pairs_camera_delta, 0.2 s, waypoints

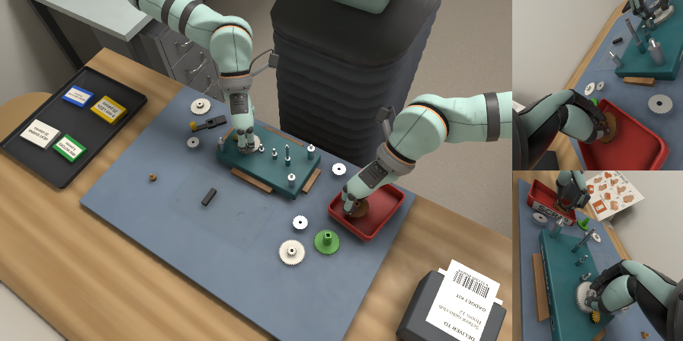R -16 -65 821, 9 51 85, 1 86 -52, 11, tips 13 27 105, 18 52 105, 3 49 106. L 190 59 740, 9 51 85, 83 -51 22, 7, tips 13 -29 104, 18 -48 105, 3 -49 105. Base. Camera 1558, -10 -49 -86

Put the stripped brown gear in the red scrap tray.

R: position x=+0 y=+0 z=+0 grip=+4 thumb thumb_x=+0 thumb_y=-3 thumb_z=+0 index index_x=+0 index_y=+3 index_z=+0 middle middle_x=+0 middle_y=+3 middle_z=+0 | L: position x=+1 y=+5 z=+9 rotation rx=-1.1 ry=-0.5 rz=+0.4 grip=-7 thumb thumb_x=+2 thumb_y=-14 thumb_z=-5 index index_x=-1 index_y=+10 index_z=-3 middle middle_x=+0 middle_y=+5 middle_z=-2 | base forward=+0 left=+0 turn_left=+0.0
